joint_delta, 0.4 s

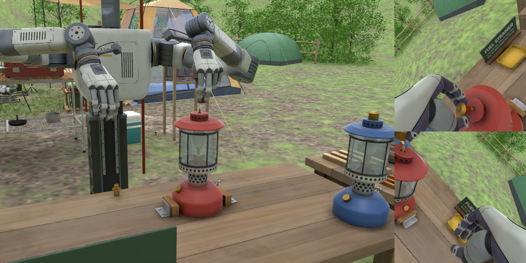R joints 98 48 -89 116 -112 71 -125, 543 -132 301, 0 0 -100, 96 29 0, 17, tips 15 31 124, 21 63 125, 4 63 125, -12 64 122, -28 66 109. L joints 80 38 -59 106 60 -91 46, 584 132 341, 0 -1 -100, -98 20 0, 17, tips 15 -28 124, 24 -59 125, 6 -61 125, -10 -43 56, -22 -42 51. Torso joints 696. Base. Camera 1548 -340 524, -87 42 -26, 43 90 2

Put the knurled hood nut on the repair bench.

R500501500500500500499501t500500500i500500499m500500500r500500500 L413668548637545556460485t501485497i499506498m500507497r500500500l500500500 B500500500
